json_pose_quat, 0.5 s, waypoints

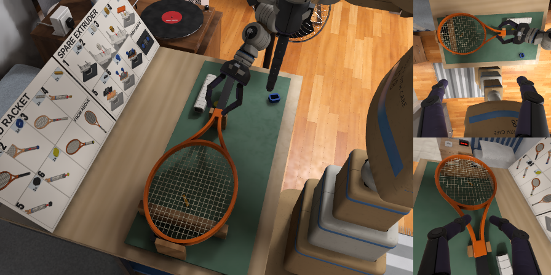R 540 -11 164, 29 71 -64, 96 -21 20, 33, tips 0 -28 146, 0 21 147. L 388 96 487, 4 0 -100, 0 -100 0, 126, tips 0 75 146, 0 -74 147. Base. Camera 370 660 975, 17 -55 -82, -96 -29 0
{"right": {"position": [0.540, -0.011, 0.164], "rotation": [0.189, -0.679, -0.600, -0.379], "gripper": 0.033, "thumb": [0.000, -0.028, 0.146], "index": [0.000, 0.021, 0.147]}, "left": {"position": [0.388, 0.096, 0.487], "rotation": [0.002, 1.000, -0.001, 0.019], "gripper": 0.126, "thumb": [0.000, 0.075, 0.146], "index": [0.000, -0.074, 0.147]}, "base": [0.000, 0.000, 0.000]}

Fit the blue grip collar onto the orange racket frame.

{"right": {"position": [0.575, 0.027, 0.101], "rotation": [0.258, -0.739, -0.453, -0.426], "gripper": 0.018, "thumb": [0.000, -0.021, 0.146], "index": [0.000, 0.020, 0.147]}, "left": {"position": [0.388, 0.097, 0.487], "rotation": [0.002, 1.000, -0.001, 0.018]}}
